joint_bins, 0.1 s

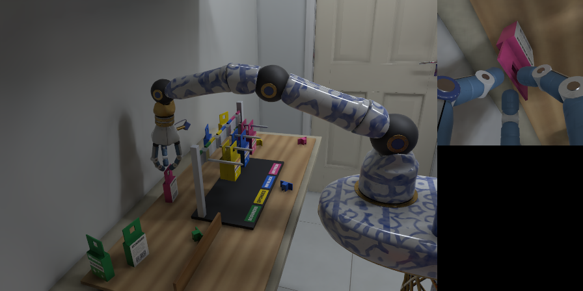R joints -8 60 -10 42 9 72 -126, 717 58 140, 10 1 -99, -61 79 -5, 16, tips 0 -15 147, 14 8 147, -14 8 147. Torso joints 582. Base. Camera 147 926 673, 36 -83 -42, -93 -37 -7

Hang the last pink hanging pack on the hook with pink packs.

128 128 128 128 128 128 128 14 128 129 128 126 126 128 130 126 128 128 128 128 128
